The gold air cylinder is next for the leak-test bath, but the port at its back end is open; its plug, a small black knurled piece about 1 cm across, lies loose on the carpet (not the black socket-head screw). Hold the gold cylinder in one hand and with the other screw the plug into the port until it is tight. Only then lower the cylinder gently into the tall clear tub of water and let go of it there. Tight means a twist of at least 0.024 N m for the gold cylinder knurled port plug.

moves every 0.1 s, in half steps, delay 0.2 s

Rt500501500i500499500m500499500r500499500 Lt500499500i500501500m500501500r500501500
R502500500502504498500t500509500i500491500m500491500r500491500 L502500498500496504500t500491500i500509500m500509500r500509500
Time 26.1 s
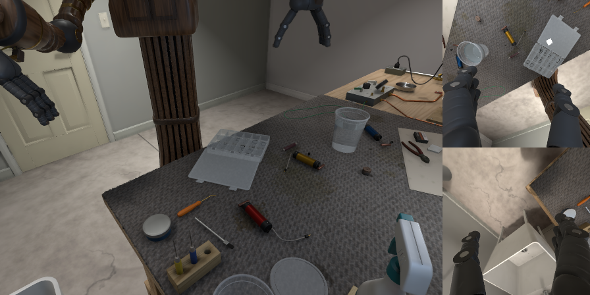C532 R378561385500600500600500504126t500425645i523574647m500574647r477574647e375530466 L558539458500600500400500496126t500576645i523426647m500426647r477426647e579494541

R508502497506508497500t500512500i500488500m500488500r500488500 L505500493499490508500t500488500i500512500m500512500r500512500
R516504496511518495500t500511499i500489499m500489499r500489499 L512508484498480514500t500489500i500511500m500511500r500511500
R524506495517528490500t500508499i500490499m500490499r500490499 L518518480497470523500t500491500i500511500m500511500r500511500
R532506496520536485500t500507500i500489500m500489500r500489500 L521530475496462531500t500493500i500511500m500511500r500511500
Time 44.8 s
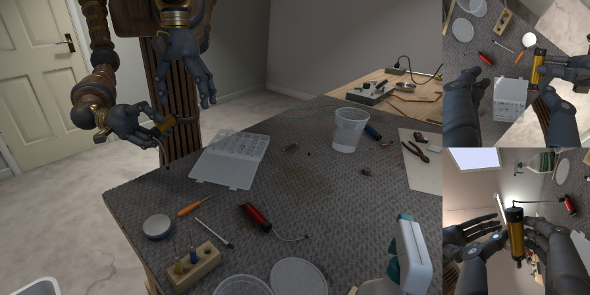C532 R458574390594500466500600500022t500480644i523519646m500519646r477519646e390556493 L473556391499599484406505534100t500557650i523421644m500439650r477421644e476538477

Li500494495
hold
L507500505496500500500t500493499m500508499
L520504512490500499500t500489499m500511499r500499499
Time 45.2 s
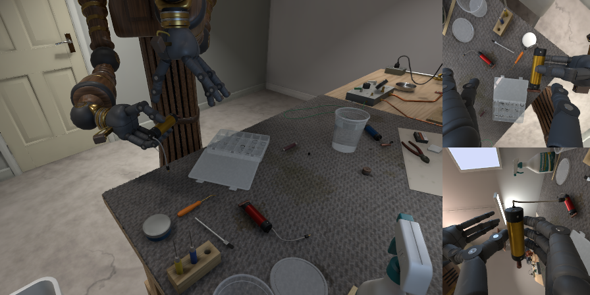C532 R458574390594500466500600500022t500480644i523519646m500519646r477519646e390556493 L473556391499599484406505534126t500574646i523398630m500427647r477399630e476538477

L531510520488502499500t500489499m500510499
L539512525490504499500t500491499m500511499
Rt500529486i500482493 L550514530494506497500t500493500m500512500
L561518535494508497500t500493500m500512500
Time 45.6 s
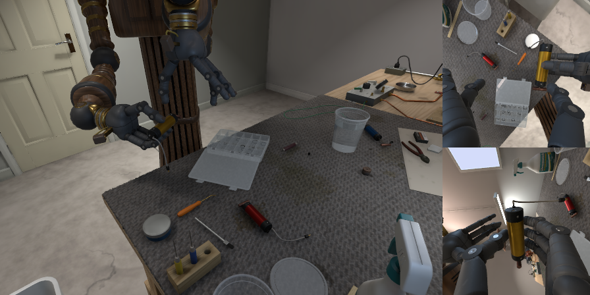C532 R458574390594500466500600500022t500480644i523519646m500519646r477519646e390556493 L478557394499597477407507535108t500564645i523397629m500438647r477398629e478543481

L569522540494510497500t500493500m500513500
L576522545496510497500t500493500m500512495
R500498502498500500500 L580522547498512496500t500493500m500512491
R500498500492500503500 L580524547500514496500t500492500m500513485
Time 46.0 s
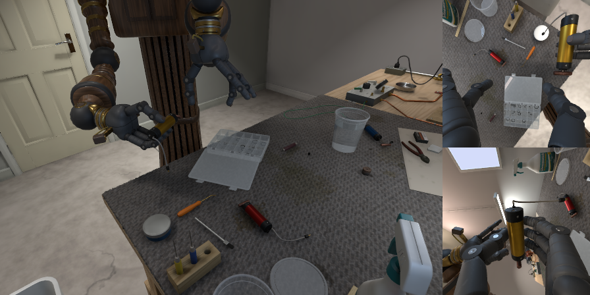C532 R458574390594500466500600500022t500480644i523519646m500519646r477519646e390556493 L492562402500596472409512541085t500556645i523397629m500453646r477397629e487551489

R500500498487500506500 L580524547503514496500t500491498m500511488
R500500498481500506500 L580524545508514497500t500491495m500511493
R500502498477500507500 L580524545510516497500t500490492m500510498
R502502496471500510500 L580522545512516497500t500490489m500512500
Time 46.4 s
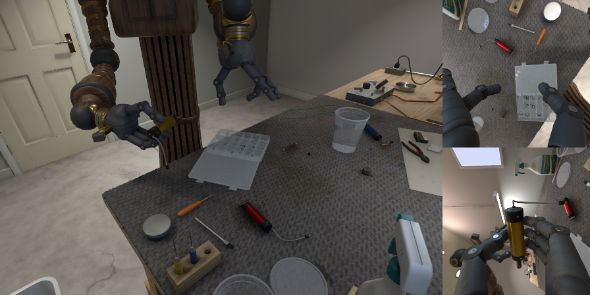C532 R458574390594500466497600493022t500480644i523519646m500519646r477519646e390555492 L509567412500596473414514550060t500547645i523397629m500469632r477397629e506557499

R502500496465500514500 L580522545514516496500t500488488m500505500
R501502494459500515500 L580526545516516496500t500490491m500505500
R501502494456500515500 L578532545518516498500t500492495m500504500
R499502494454500518500 L575536541518516498500t500494498
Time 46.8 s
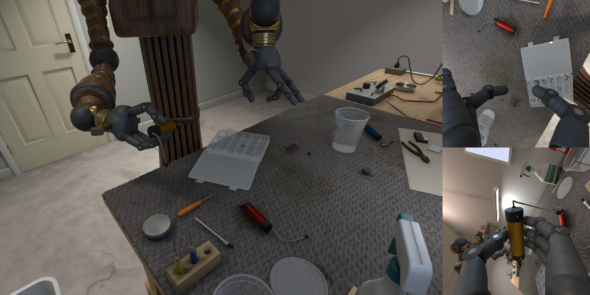C532 R459574389594500466489595469022t500480644i523519646m500519646r477519646e390554491 L527572422500598482422511561036t500533632i523397629m500480631r477397629e525555508

R499504494454500518500 L571542540516516498500t500494500
R501502494454500516500 L567550538510516499500t500493501
R501502494454500516500 L563558537506516499500
R501502494454502518500 L561564535504516498500t500495500
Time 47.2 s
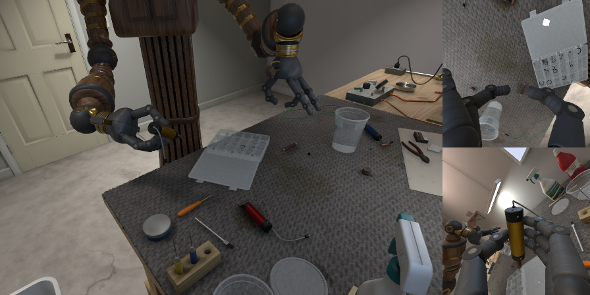C532 R459575387594500466478576439022t500480644i523519646m500519646r477519646e390553489 L543581431499600494430504571025t500526629i523397629m500483631r477397629e539551515

R501504494454502518500 L554570534502514498500t500495500
R501502494454500518500 L550574530502512500500t500499499i500501501m500503499
R501502494456500515500 L548576527504512500500t500496497i500504503m500508496r500504504
R500502496458500515500 L546576527504512498500t500498500i500501500m500499500r500500501
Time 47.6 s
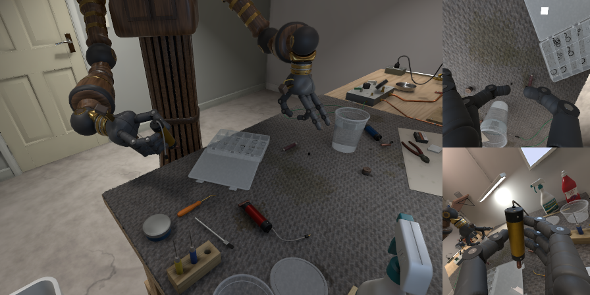C532 R459576386594500465469547417022t500480644i523519646m500519646r477519646e390551487 L556596439500600497439502579019t500520630i523397629m500484631r477397629e546549524

R500504496461500515500 L546576527502510498500i500499499m500497501
R502502496467500512500 L546574527502508500500
R502500498475500509500 L543568525r500499499
R500500498483500506500 L537560522
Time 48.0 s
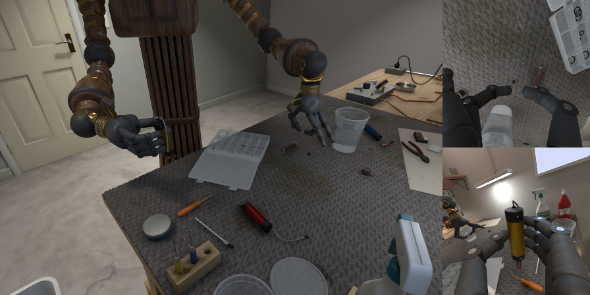C532 R459577384594500465466516407022t500480644i523519646m500519646r477519646e389550485 L567613445500600500445500584016t500518629i523398629m500485630r477399630e547550528

R500500498487500506500 L528548519r500498498
R500500500490500503500 L520534514
L513522508
R500498500498500500500 L511516505
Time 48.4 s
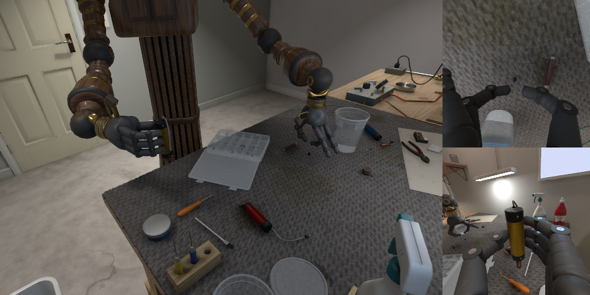C532 R460577384594500465465501406022t500480644i523519646m500519646r477519646e389549484 L574626449499600500446499584017t500518629i523397629m500483631r477399631e546550528

L506510503
L502504502
hold
R498498502
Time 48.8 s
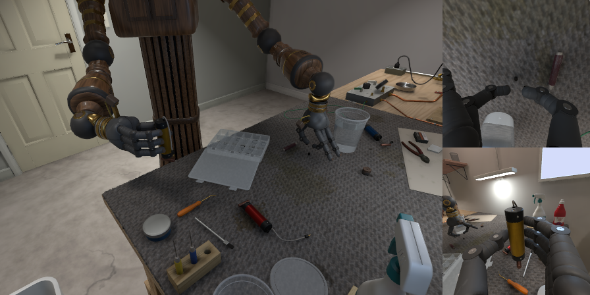C532 R460577384594500465465500406022t500480644i523519646m500519646r477519646e389548483 L576629450500600500446500584017t500518629i523397629m500483631r477399631e546550527

hold
hold
hold
Rt500528487m500481492r500481492 L500508500
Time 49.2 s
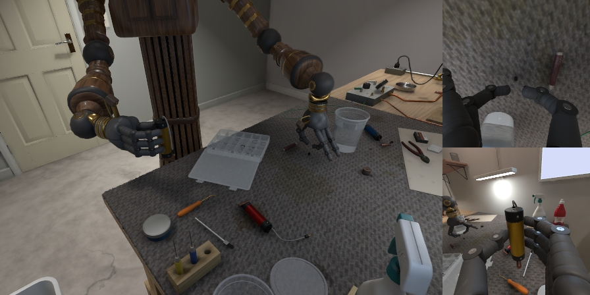C532 R460577384594500465465500406022t500480644i523519646m500519646r477519646e389549484 L576629450500600500446500584017t500518629i523397629m500483631r477399631e546550527

L500514500
L500518500
L502520500
L502522498
